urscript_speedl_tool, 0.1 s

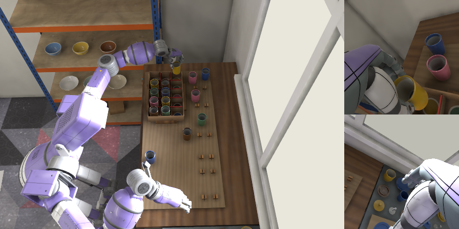R -20 1149 380, 0 100 0, 99 0 -15, 96, tips 15 -12 123, 21 106 124, 4 106 125, -13 107 122. L -1 1348 1278, 0 100 0, -72 0 -70, 43, tips 15 -17 124, 24 -76 125, 6 -76 125, -10 -43 55. Base. Camera 1506, -2 83 56, 100 2 0

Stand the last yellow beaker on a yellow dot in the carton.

speedl(in_tool([0.000, 0.000, 0.000, 0.00, 0.00, 0.00]), a=5) # right
rq_move(0) # right
set_thumb([0.000, 0.000, 0.000]) # right
set_index([0.000, 0.000, 0.000]) # right
set_middle([0.000, 0.000, 0.000]) # right
set_ring([0.000, 0.000, 0.000]) # right
speedl(in_tool([-0.003, -0.002, 0.084, 0.00, 0.00, 0.00]), a=5) # left
rq_move(179) # left
set_thumb([0.000, 0.000, 0.000]) # left
set_index([0.000, 0.000, 0.000]) # left
set_middle([0.000, 0.000, 0.000]) # left
set_ring([0.000, 0.000, 0.000]) # left
set_base([0.000, 0.000, 0.00])
